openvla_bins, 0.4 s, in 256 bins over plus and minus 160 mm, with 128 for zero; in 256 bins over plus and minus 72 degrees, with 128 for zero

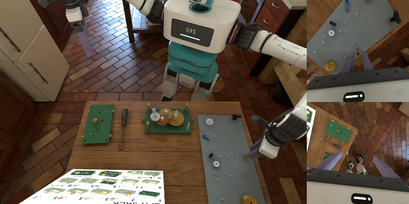R -288 -258 735, 3 56 83, -30 -79 54, 128. L 425 217 712, 3 56 83, 58 -69 44, 28. Base. Camera 812, -3 -56 -83

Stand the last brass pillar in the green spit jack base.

128 128 128 128 128 128 255 128 136 139 128 128 128 55 128 128 128
